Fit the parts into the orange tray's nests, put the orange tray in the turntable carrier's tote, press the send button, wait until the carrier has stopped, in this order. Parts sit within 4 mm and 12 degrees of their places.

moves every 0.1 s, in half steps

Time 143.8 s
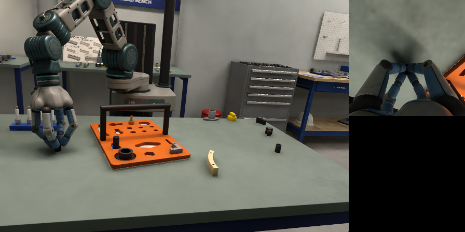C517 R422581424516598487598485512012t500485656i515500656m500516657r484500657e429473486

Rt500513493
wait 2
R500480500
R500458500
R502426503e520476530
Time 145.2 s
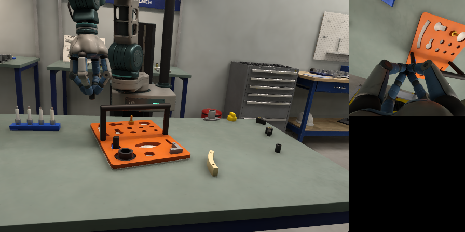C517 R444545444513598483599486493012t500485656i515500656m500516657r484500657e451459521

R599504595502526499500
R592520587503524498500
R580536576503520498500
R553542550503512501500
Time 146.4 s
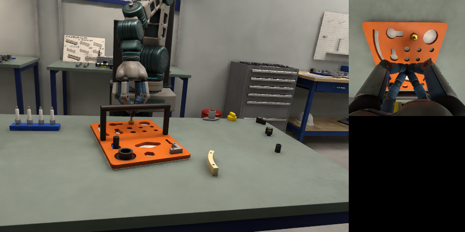C517 R468566467510598482595485471012t500485656i515500656m500515657r484500657e480460534

R505554492e499498452
R504530491e499500470
Re500500488
hold
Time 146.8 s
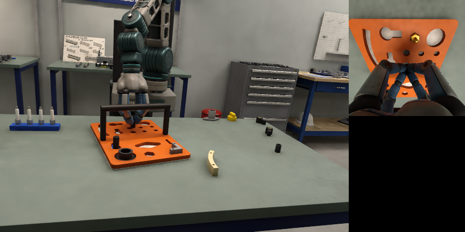C517 R469573466510598482595485471012t500485656i515500656m500515657r484500657e480460527

hold
R500500500
hold
hold
R503512493
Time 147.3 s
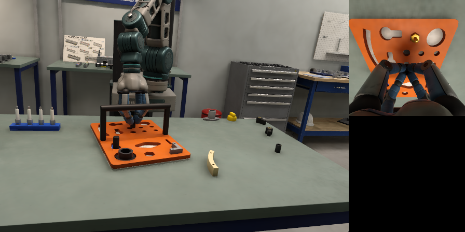C517 R469573466510598482594485471012t500485656i515500656m500515657r484500657e480460527

R506522490498502501500
R504520491t500512494m500478487e503504477
R501510497e507504489
R500506500
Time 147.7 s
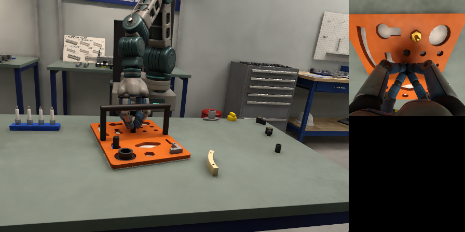C517 R470577464510598481594485470012t500485656i515500656m500515657r484500657e480460523

R500506500
R500510500
R501510502
R500508500
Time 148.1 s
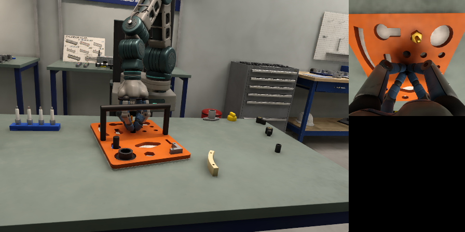C517 R470579464509598481594485470012t500484656i515500656m500515657r484500657e479461521

hold
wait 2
Rt500506497i489500495m500488494r511500494
Rt500499500i499500500m500499500r499500500
Rt500498500i502500500m500502500r498500500
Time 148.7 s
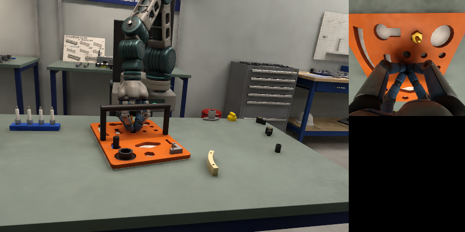C517 R470579464509598481594485470013t500484657i516500657m500516657r483500657e479461521

Rt500496500i504500500m500504500r496500500
Rt500492500i509500500m500509500r493500500
Rt500492500i509500500m500509500r492500500
Rm500506500r494500500
